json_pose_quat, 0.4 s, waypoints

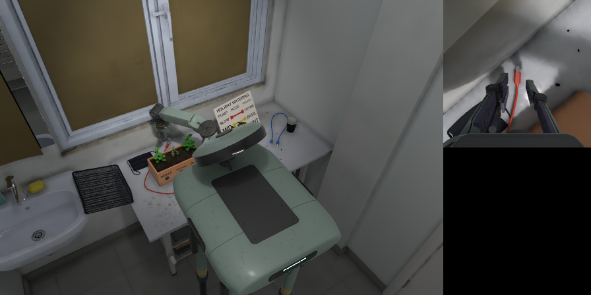R 918 -18 75, 17 -13 -98, -61 -79 0, 32. Base. Camera -513 382 1404, 63 -34 -70, -48 -88 0
{"arm": {"position": [0.918, -0.018, 0.075], "rotation": [0.035, 0.941, -0.321, 0.100], "gripper": 0.032}, "base": [0.000, 0.000, 0.000]}

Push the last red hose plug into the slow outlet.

{"arm": {"position": [0.913, -0.015, 0.033], "rotation": [0.037, 0.934, -0.340, 0.100]}, "base": [-0.001, 0.000, 0.000]}
